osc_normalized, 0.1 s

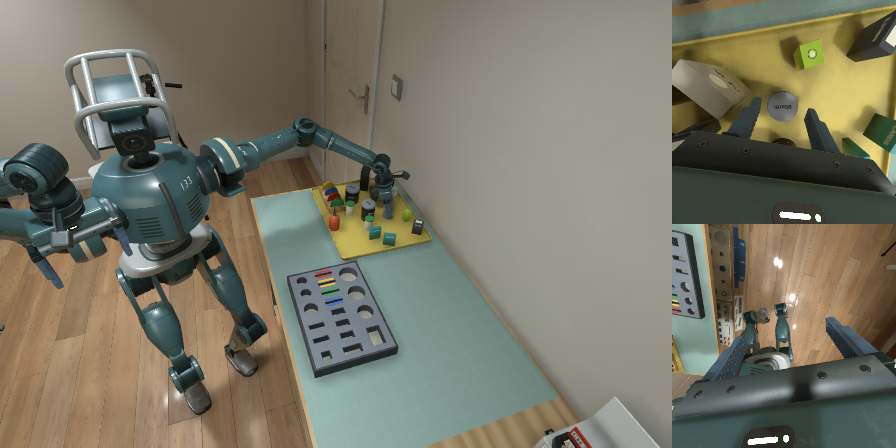R 355 -218 455, 0 0 -100, 0 -100 0, 110. L 302 741 44, 17 17 -97, 68 -73 0, 61. Base. Camera 1002 -220 984, -54 52 -66, 68 73 2

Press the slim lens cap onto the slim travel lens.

[0.000, 0.000, 0.000, 0.000, 0.000, 0.000, -1.00, -0.002, -0.001, -0.029, 0.000, 0.000, 0.000, -0.12, 0.000, 0.000, 0.000]
